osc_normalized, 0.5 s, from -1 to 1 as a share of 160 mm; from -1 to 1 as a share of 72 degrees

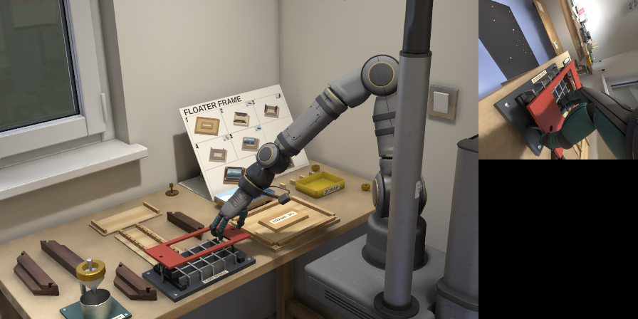R 375 244 74, 36 -3 -93, 3 100 -2, 44, tips 13 9 104, 18 65 105, 4 67 105. Base. Camera -613 993 749, 73 -58 -36, -64 -77 -4

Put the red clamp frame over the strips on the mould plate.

[0.009, 0.007, -0.057, 0.006, -0.029, 0.009, 0.27, 0.000, 0.000, 0.000, 0.000, 0.000, 0.000, 0.000, 0.000, 0.000, 0.000, 0.000, 0.000]
